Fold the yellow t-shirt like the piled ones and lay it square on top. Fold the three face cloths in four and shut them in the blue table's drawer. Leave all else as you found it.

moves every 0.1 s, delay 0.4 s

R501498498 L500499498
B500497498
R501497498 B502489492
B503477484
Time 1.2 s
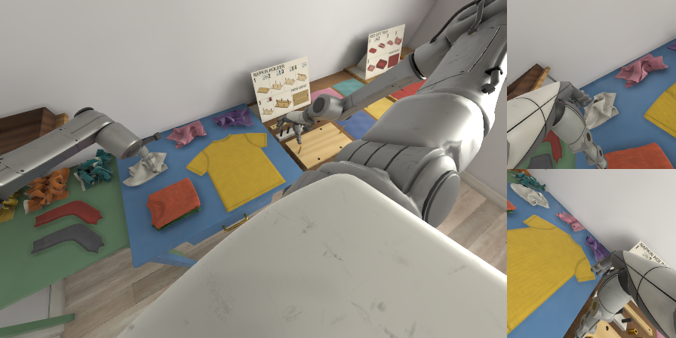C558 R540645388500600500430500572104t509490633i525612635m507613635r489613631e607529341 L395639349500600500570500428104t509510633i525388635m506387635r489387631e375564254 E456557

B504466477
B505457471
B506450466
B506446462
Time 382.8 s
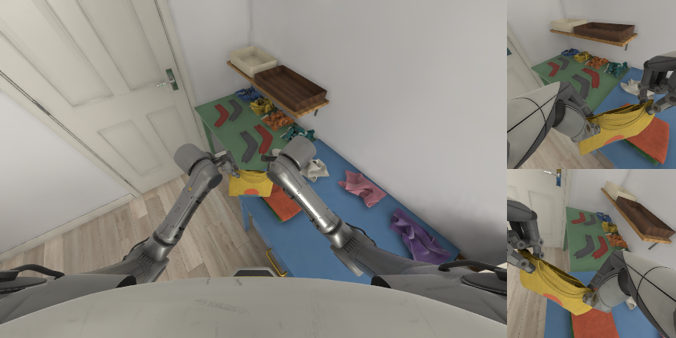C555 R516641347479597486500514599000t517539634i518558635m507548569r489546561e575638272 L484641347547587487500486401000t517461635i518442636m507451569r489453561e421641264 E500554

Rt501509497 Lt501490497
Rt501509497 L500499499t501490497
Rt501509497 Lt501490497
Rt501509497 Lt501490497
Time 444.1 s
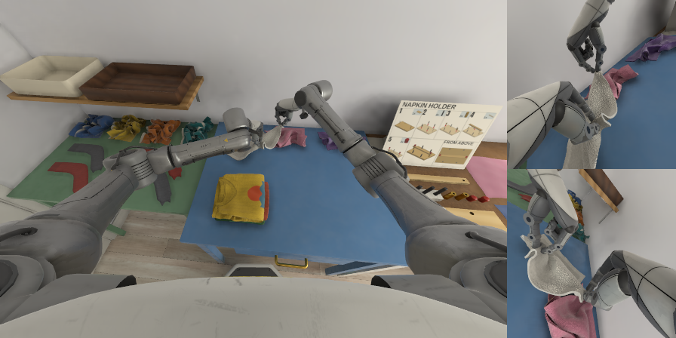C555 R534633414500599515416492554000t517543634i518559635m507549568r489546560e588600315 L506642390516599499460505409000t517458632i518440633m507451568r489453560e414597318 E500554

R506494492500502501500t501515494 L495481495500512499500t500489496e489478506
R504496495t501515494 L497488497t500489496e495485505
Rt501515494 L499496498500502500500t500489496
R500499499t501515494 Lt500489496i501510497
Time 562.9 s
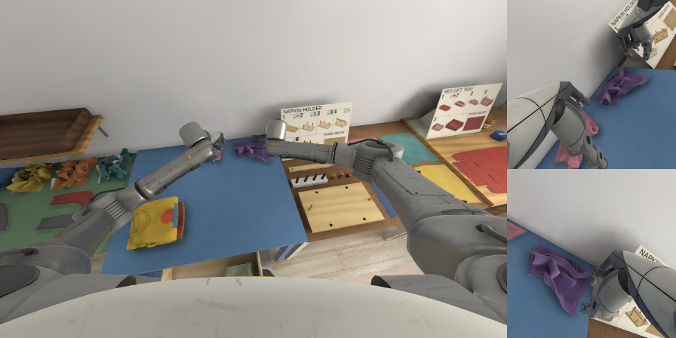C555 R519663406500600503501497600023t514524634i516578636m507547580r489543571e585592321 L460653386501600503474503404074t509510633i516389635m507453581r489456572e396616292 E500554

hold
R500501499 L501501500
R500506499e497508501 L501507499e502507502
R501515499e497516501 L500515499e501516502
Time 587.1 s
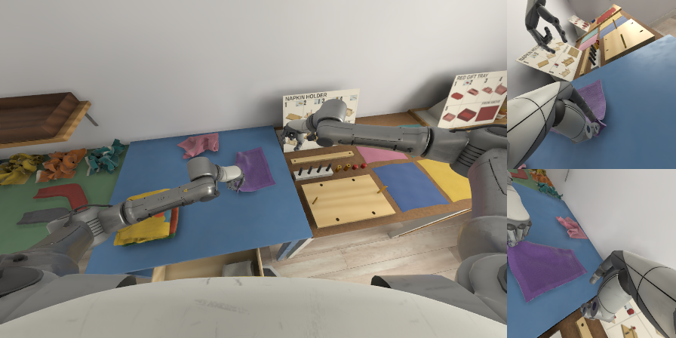C555 R539635379500600500429500571027t514521634i516581636m507547580r489544571e625567306 L481666344503600503416504446000t517458633i517438634m507452568r489453560e385616282 E500554

Lt501487495
Lt501487495
Lt501487495
Lt501487495
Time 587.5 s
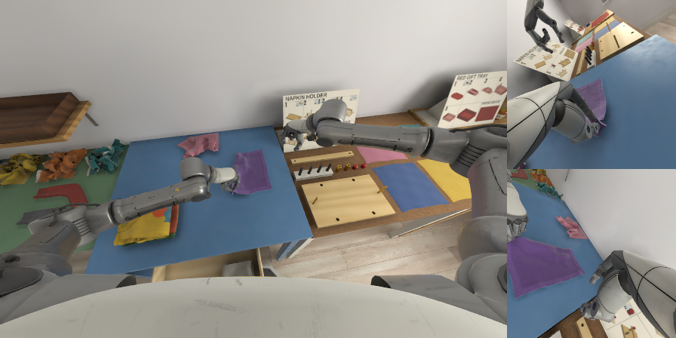C555 R540635379500600500429500571027t514521634i516581636m507547580r489544571e625567306 L476667343503600502413503450000t517458633i517438634m507452568r489453560e380611281 E500554

Lt501487495
Lt501487495
Lt501487495
Lt501487495
L500500499t501487495
R499500497500499500500 Lt501487495
R493506491500493500500 Lt501487495
R488513484500487500500 L500499499500501500500t501487495
R485516480500483500500 Lt501487495
R484518480500483500500 L500500499501501500500t501487495
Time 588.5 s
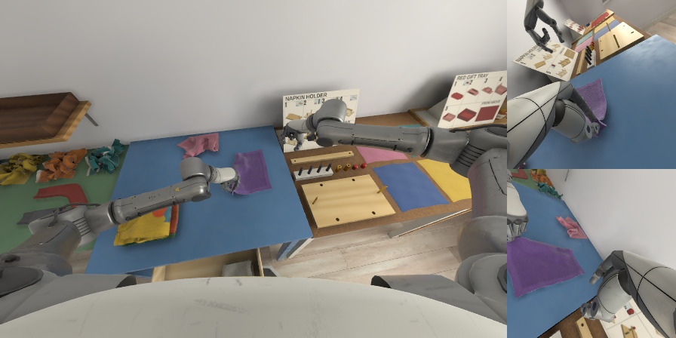C555 R539635379500600500429500571027t514521634i516581636m507547580r489544571e625567306 L476667343503600501413503450000t517458633i517438634m507452568r489453560e380611281 E500554

R484518481500483500500 L500500499501502500500t501487495
R484518480500483500500 L501500499t501487495
R484518481500483500500e488499511 L500500500500501500500t501487495
R484519482500484501500 L500500499500501500500t501487495
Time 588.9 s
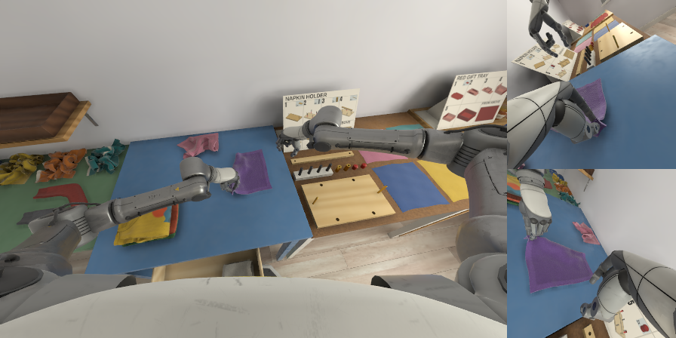C555 R535641373500600500417500556027t514521634i516581636m507547580r489544571e624568307 L476667343503600502413503451000t517458633i517438634m507452568r489453560e380611281 E500554

R484519483500485501500 L500500499500502500500t501487495
R484519482499486501500 Lt501487495
R483519482499487501500 L501501499500502500500t501487495
R483520483500488501500 L501501499t501487495
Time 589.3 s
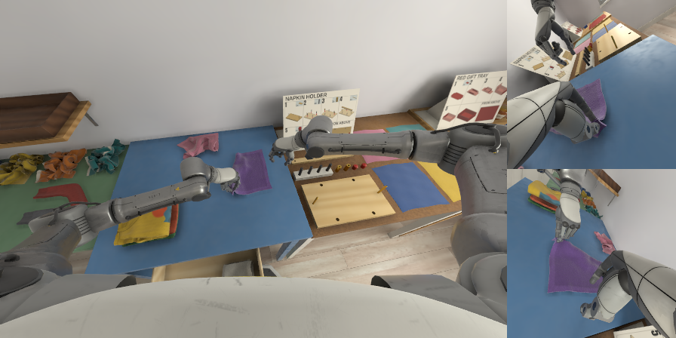C555 R528649365500600501406500534027t514521634i516581636m507547580r489544571e621569310 L476668343503600502412504453000t517458633i517438634m507452568r489453560e380611282 E500554

R483521483500487501500 L501501499500502500500t501487495
R484521484500486501500 L501501499500502500500t501487495
R487521488500486501500 L501502500500502500500t501487495
R490521490500486501500 L502502500500502500500t501487495
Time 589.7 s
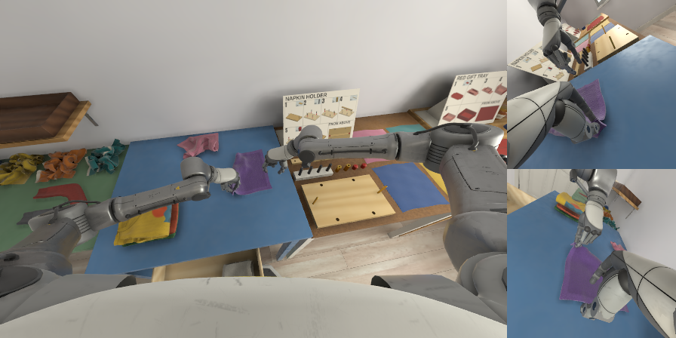C555 R521658358498600500401498514027t514521634i516581636m507547580r489544571e615571314 L477668343503600502411504455000t517458633i517438634m507452568r489453560e380610283 E500554

R491524493500488501500 L502502499500503500500t501487495
R493525495500491500500 L502502499500504500500t501487495
R496516496501495500500 Lt501487495
Lt501487495
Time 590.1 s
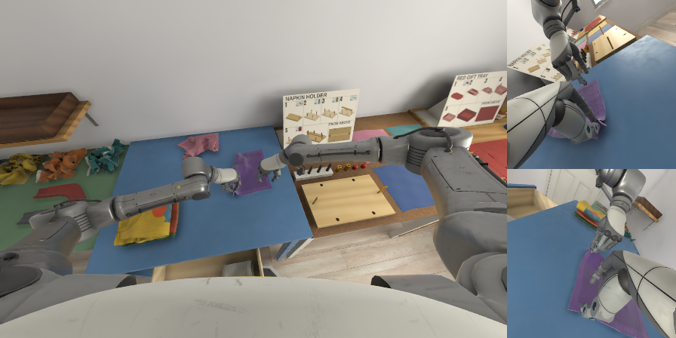C555 R514667353497600499400497494027t514521634i516581636m507547580r489544571e609577317 L477669343503600502410504457000t517458633i517438634m507452568r489453560e380610284 E500554

Lt501487495
R501499499 Lt501487495
Lt501487495
Lt501487495
